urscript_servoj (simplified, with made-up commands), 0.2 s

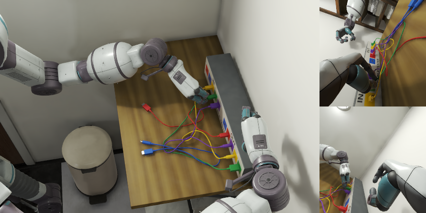R joints 65 38 -47 81 128 -54 -74, 776 -63 224, 16 67 -73, 9 72 68, 8, tips 24 38 133, 26 79 135, 9 55 93. L joints 26 22 -7 107 54 -57 -74, 728 190 57, 67 -1 -74, -25 94 -24, 0, tips 22 -48 153, 31 -66 154, 8 -50 80. Torso joints 533. Base. Camera 418 -640 1205, 10 58 -81, 98 -18 -1
right: servoj([1.1407, 0.6615, -0.8232, 1.4175, 2.2347, -0.9368, -1.2871])
right: rq_move(237)
right: set_thumb([0.024, 0.038, 0.133])
right: set_index([0.026, 0.079, 0.135])
right: set_middle([0.009, 0.055, 0.093])
left: servoj([0.4556, 0.3870, -0.1156, 1.8614, 0.9345, -0.9888, -1.2880])
left: rq_move(255)
left: set_thumb([0.022, -0.048, 0.153])
left: set_index([0.031, -0.066, 0.154])
left: set_middle([0.008, -0.050, 0.080])
set_torso([0.533])
set_base([0.000, 0.000, 0.0000])

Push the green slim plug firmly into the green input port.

right: set_index([0.026, 0.080, 0.135])
left: servoj([0.4593, 0.3880, -0.1157, 1.8557, 0.9380, -0.9884, -1.2909])
left: set_thumb([0.024, -0.063, 0.147])
left: set_index([0.029, -0.052, 0.147])
set_base([0.000, 0.000, -0.0001])
